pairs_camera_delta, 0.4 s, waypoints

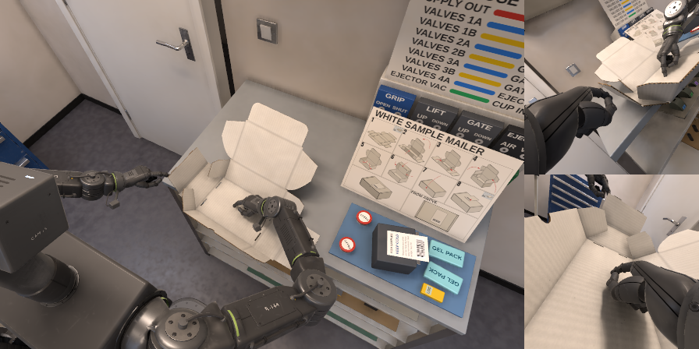R -54 141 1128, -23 58 79, -63 -70 33, 0, tips 27 65 79, 24 92 102, 4 33 53, -8 32 49, -18 31 46. L -355 35 1112, 44 37 82, -69 72 4, 0, tips 28 -66 80, 24 -92 102, 4 -34 53, -9 -32 49, -19 -32 46. Base. Camera 1838, -5 -54 -84

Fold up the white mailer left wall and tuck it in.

R: position x=+0 y=+9 z=+6 rotation rx=-1.9 ry=+1.0 rz=-1.7 thumb thumb_x=+0 thumb_y=+0 thumb_z=+0 index index_x=-2 index_y=-25 index_z=+4 middle middle_x=+0 middle_y=+0 middle_z=+0 ring ring_x=+0 ring_y=+0 ring_z=+0 little little_x=+0 little_y=+0 little_z=+0 | L: position x=+2 y=-2 z=-8 rotation rx=-0.7 ry=+1.1 rz=-1.6 grip=+1 thumb thumb_x=+0 thumb_y=+0 thumb_z=+0 index index_x=+0 index_y=-1 index_z=+0 middle middle_x=+0 middle_y=+0 middle_z=+0 ring ring_x=+0 ring_y=+1 ring_z=+0 little little_x=+0 little_y=+0 little_z=+0 | base forward=+0 left=+0 turn_left=+0.0
